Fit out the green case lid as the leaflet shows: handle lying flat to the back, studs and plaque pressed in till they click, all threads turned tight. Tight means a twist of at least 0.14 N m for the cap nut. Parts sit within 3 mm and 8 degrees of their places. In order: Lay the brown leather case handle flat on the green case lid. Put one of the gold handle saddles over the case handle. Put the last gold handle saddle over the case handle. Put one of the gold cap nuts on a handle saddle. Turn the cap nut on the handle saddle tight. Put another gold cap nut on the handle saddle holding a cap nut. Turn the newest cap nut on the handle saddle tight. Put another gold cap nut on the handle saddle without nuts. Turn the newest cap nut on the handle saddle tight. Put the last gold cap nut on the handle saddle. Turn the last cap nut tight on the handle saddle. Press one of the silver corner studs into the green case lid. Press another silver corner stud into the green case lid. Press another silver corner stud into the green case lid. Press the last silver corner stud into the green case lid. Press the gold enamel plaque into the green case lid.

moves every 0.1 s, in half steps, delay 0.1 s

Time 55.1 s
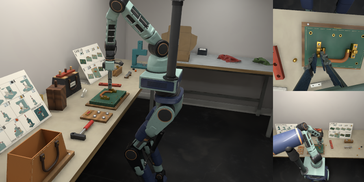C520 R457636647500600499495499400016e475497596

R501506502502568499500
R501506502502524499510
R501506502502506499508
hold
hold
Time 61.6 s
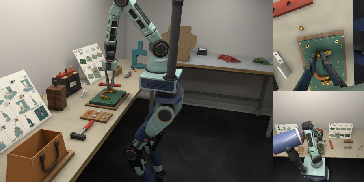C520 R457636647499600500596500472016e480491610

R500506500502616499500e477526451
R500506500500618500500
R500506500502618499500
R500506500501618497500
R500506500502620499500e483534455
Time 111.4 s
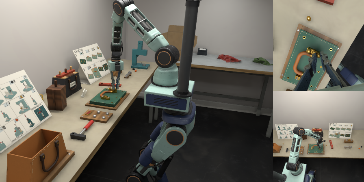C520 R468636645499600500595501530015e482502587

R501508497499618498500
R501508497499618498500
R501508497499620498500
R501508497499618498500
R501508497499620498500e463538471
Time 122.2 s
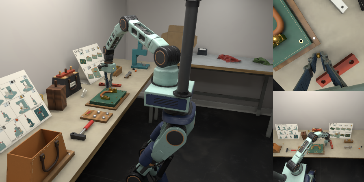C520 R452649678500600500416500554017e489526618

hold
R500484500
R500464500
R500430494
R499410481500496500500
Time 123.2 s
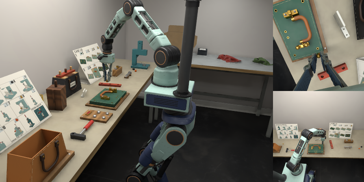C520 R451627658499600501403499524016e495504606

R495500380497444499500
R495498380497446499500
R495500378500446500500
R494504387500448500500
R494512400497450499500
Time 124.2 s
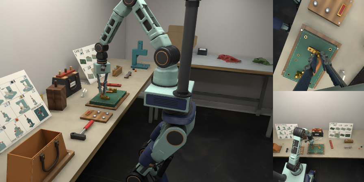C520 R449632613500600500411500455016e495492589

hold
R499510503
R500518504
R499518503
R501514502501500502500
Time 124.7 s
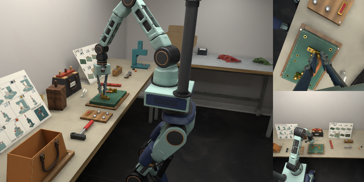C520 R449635614500600500411500455016e494493590

hold
hold
R500502500499550498500
R500502500499600498500e475500467
R501502502499616498500
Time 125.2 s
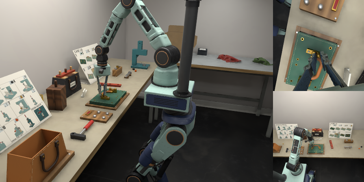C520 R449636614500600500402499479016e492494589

R501502502501618497500
R501502502501618497500
R501502502501618497500
R501502502501616497500e472508459
R501502504499616498500
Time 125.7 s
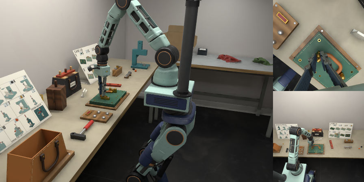C520 R448636614499600500439500580016e486494580

R501502504499618498500
R501502504501620497500e471514457
R501502504501616497500
R501502504501616497500
R503502503502616499500e473520457
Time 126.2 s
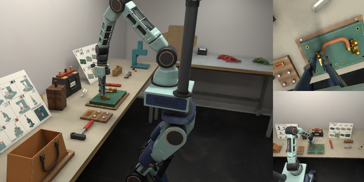C520 R448636614500600500545501589016e479497570

R503502503502618499500
R503502503501620497500
R503502503501618497500
R503502503502616499500
R503502503502618499500e474530459
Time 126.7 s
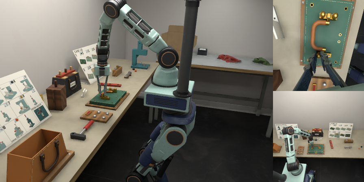C520 R448636614499600499600501498016e473502559

R503502503501616497500
R503502503501618497500
R503502503501616497500
R503502503501618497500e478536464
R503502503501620497500
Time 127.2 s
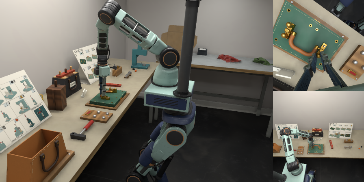C520 R449636614499600500542500409016e467509550

R503502503501618497500
R501502504501618497500e482536470
R501502504501618497500
R501502504502618499500e484536474
R501502504502610499500
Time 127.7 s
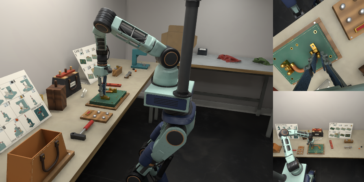C520 R449636613499600499436499423016e463518542

R502502506502566499500
R502502506502524499500
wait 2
R502502506502498499510
R502502506502498499507
hold
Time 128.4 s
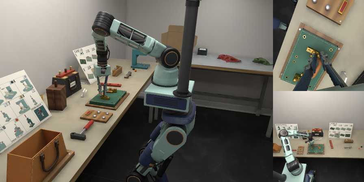C520 R448636613499600499410499456016e461522539

hold
hold
R503502501
R502502499499490498500
R499498498499450498500e504492505
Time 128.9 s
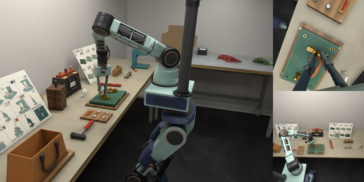C520 R449636614500600500411500455023e461522539

R497496497500406500500
R497496497500386500500
R500498500500382500500e512470521
R500500500498382501500
R500500500498382501500
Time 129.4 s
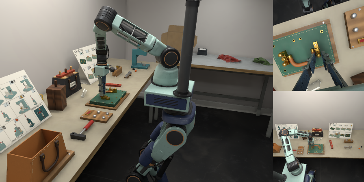C520 R448636613500600500482500402024e463516543

R500500500500382500500e519470527
R500500500500382500500
R499500498500382500500e518472530
R500498500498382501500
R502500499498382501500
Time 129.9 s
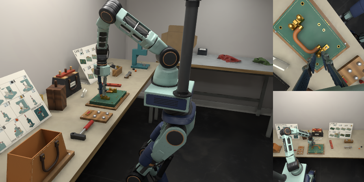C520 R448636613500600500581500441024e468508551

R501500502500382500500e522476535
R500500500500382500500
R500498500498382501500
R500498500498382501500e522480536
R500500500500384500500
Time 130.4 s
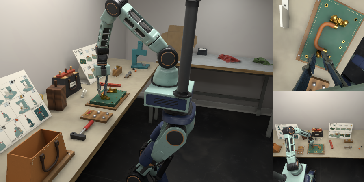C520 R449636614500600500588500548023e475500561

R500500500500384500500
R500500500498382501500
R500500500498382501500
R500500500500382500500e521488533
R500498500501384502500
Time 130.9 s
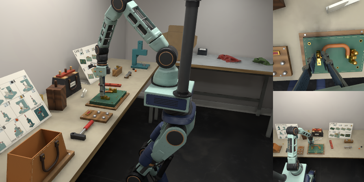C520 R449636614500600500495500600023e481496572

R500500500498382501500
R501500502498384501500
R500500500501382502500e520496531
R499500498501382502500
R499502498500384500500
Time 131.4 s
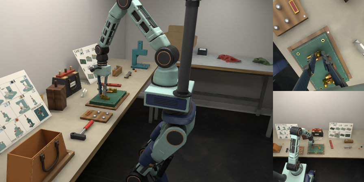C520 R449636614500600500408500539023e487494581

R501502502500384500500
R500502500498394501500
R500500500498432501500
hold
hold
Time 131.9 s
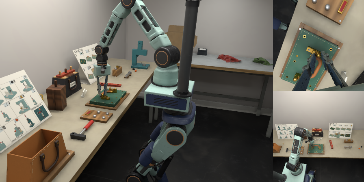C520 R449636614500600500411500455024e493494590

hold
R500500500500500500489
hold
hold
hold
R500502500500510500500
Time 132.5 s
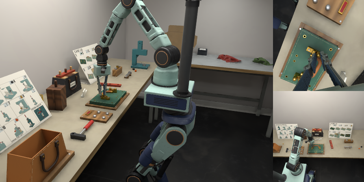C520 R449636614500600500411500455016e493494590

R501502497500550500500
R501504497500594500500e476500464
R501504497501614497500
R501506497501616497500
R501506497499616498500
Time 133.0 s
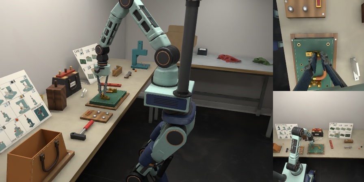C520 R449636614499600500401499514016e489494584

R501506497499618498500
R499506498499620498500
R499506498499618498500
R499508498499618498500e470514460
R499508498499618498500e469516458
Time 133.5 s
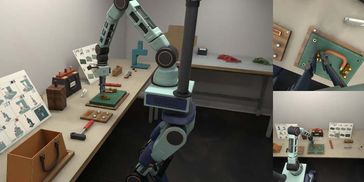C520 R449636614499600500468500595016e483495575

R499508498499618498500e470518460
R499508498499620498500
R499508498502618499500
R500508500502616499500
R500508500499618498500
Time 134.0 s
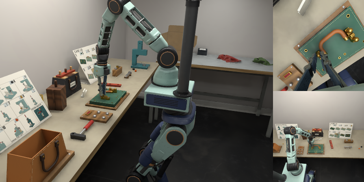C520 R449636613499600500572500569016e476499564

R500508500499618498500e470530460
R500508500501620497500e470532456
R500508500502618499500e474532459
R500508500500618500500
R500508500499620498500
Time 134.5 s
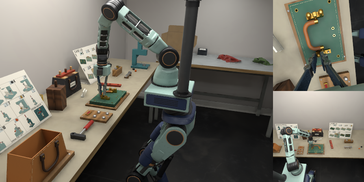C520 R448636613499600500594501466015e470505554

R500508500501616497500
R502508499501616497500e478538464
R502508499500620500500e478540465
R502508499500620500500
R502508499501618497500
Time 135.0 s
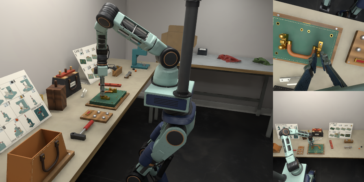C520 R448636613499600500510500400015e465514545

R502508499499616498500
R501508497499620498500e483538477
R501508497499610498500e485538476
R501508497499570498500
R501506497499524498510
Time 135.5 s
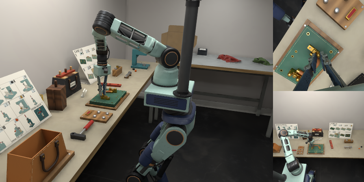C520 R448636613499600500416499446015e461522539

R499506498499504498508
hold
hold
R500502500500490500500
R500500500500450500500
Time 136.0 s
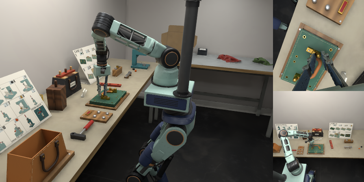C520 R448636613500600500410500456024e461523538

R501500502500406500500e508476516
R501498502500386500500
R500498500501384502500e513468523
R500500500498382501500
R500500500500380500500
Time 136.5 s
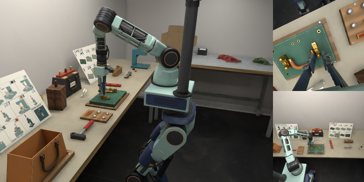C520 R448636613500600500471500404024e463517542

R500500500500382500500e516470526
R502500499500384500500
R499500498498382501500
R500498500498384501500e518474532
R500498500500382500500
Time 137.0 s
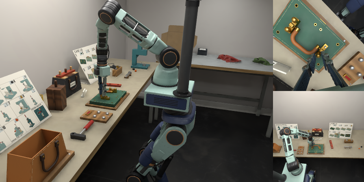C520 R448636613500600500574500433024e468508551

R500500500500382500500
R500500500500382500500
R500500500500382500500
R500500500498384501500
R500500500498384501500e520484535
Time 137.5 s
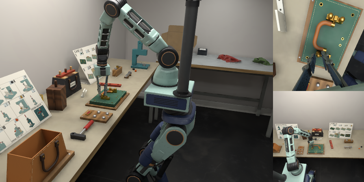C520 R448636613500600500592500538024e474501560

R501500502500382500500
R501500497500382500500
R500500500500384500500
R500500500500382500500
R500500500498384501500
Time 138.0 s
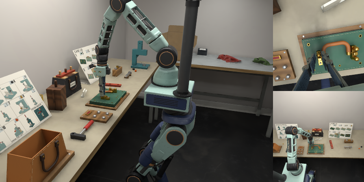C520 R449636613500600500506500600024e480496571

R500498500498384501500e522492536
R500500500500382500500
R500500500501382502500
R500500500499384503500
R500500500498384501500e521500533
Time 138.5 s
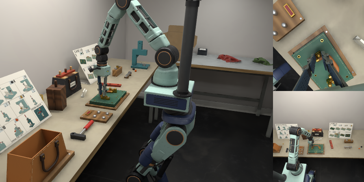C520 R449636613500600500413500549024e487494581

R500502500500382500500
R500502500500392500500
R501502502500434500500
R500502500500476500500
hold
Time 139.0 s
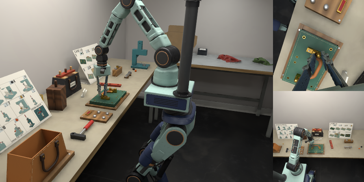C520 R449636614500600500410500457024e492494589

hold
R500502500498502501489
hold
hold
hold
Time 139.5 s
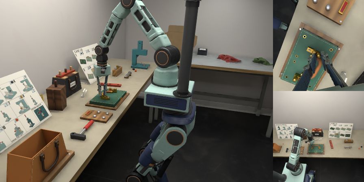C520 R449636614500600500411500455017e492495590

R500500500501508502500
R500500500500550500500
R500502500500594500500
R500502500501614497500
R500502500501618497500e469502458
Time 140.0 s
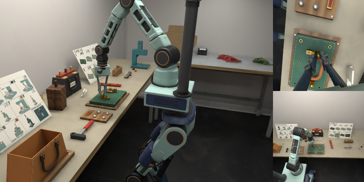C520 R449636614499600500400499491017e491494587

R500502500500618500500
R502504499500618500500
R502504499499618498500
R502504499499616498500e471512457
R502504499501616497500
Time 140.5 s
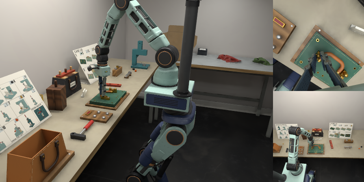C520 R448636614499600500449500586017e484495577

R502504499501618497500
R502504499501616497500
R502504499499618498500
R502504499499616498500
R501504497500618500500
